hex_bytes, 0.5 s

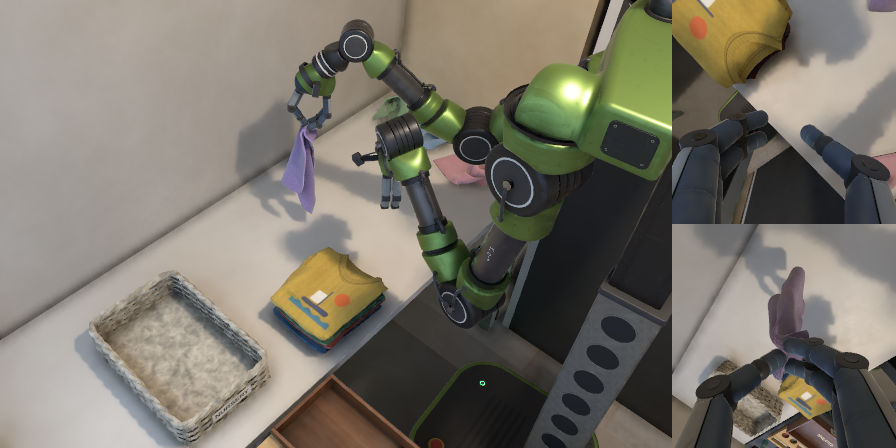R -58 898 1206, -17 99 -1, 98 17 6, 0, tips 0 -7 142, 12 8 144, -12 7 144. L 126 977 1042, 0 100 0, -2 0 100, 32, tips 0 25 146, 12 -24 147, -12 -24 147. Base. Camera 2050, 1 72 70, 100 -1 0

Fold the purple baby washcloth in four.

7FD9278AD8238087FEFFF800800800800800800800800800800800800800800800BF5800800800800800800800800800800800800
